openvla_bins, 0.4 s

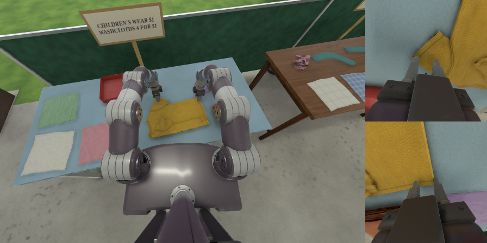R 118 -186 966, 0 41 91, -22 -89 40, 37. L -188 -180 964, 0 42 91, 21 88 -41, 37. Base. Camera 841, 0 -42 -91

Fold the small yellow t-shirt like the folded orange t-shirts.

129 131 131 128 128 128 93 129 131 132 128 128 128 100 128 128 128
